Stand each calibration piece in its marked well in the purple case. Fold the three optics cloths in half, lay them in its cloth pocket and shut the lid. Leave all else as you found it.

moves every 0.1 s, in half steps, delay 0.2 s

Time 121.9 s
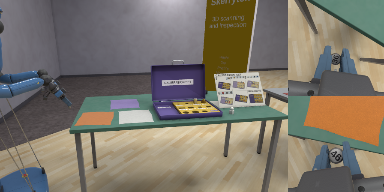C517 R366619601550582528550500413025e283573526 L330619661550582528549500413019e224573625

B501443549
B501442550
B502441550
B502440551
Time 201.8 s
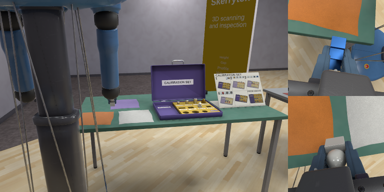C517 R442618602500600500599500511034e454573524 L355619592564577507511500401024e344573512

B500498500
B500495500
B501490500
B501484500
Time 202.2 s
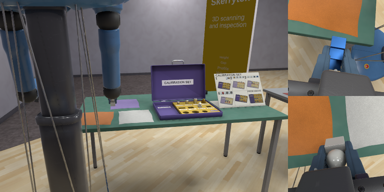C517 R442618602500600500599500512034e455573524 L355619591564577508512500401024e345573512

B502479500
B502475500
B502471500
B502467500
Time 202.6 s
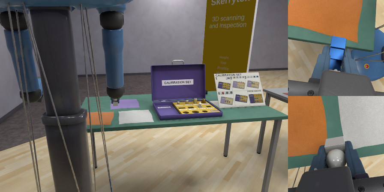C517 R448618603500600500599500512034e462573526 L361619593564577508512500401024e352573513

B503463500
B504458500
B504454500
B504451500
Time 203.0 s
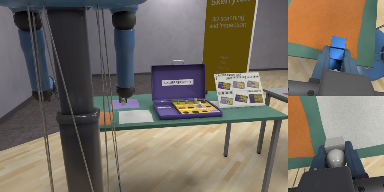C517 R463618606500600500599500512034e476573529 L375619595564577508512500401024e366573516

B504448500
B504445500
B505443500
B505441500
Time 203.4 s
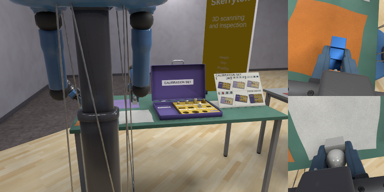C517 R484618611500600500599500512034e497573533 L397619600564577508512500401024e387573520

B505438500
B505436500
B505435500
B505435500
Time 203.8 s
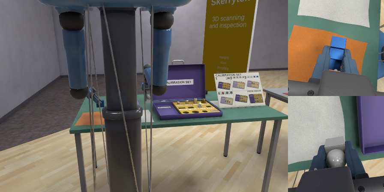C517 R510618616500600500599500512034e523573538 L423619605564577508512500401024e413573526

B505434500
B505434500
B505434500
B506434500
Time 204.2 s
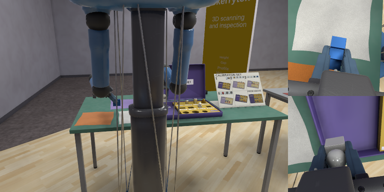C517 R539618622500600500599500512034e552573544 L452619611564577508512500401024e442573532

B506435499
B505437499
B505438500
B505440501
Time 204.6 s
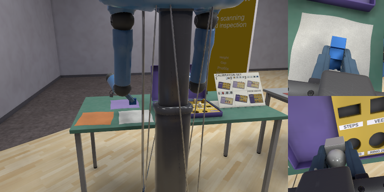C517 R568618628500600500599500512034e581573550 L481619617564577508512500401024e471573538

B505443500
B504445500
B504448500
B504451500
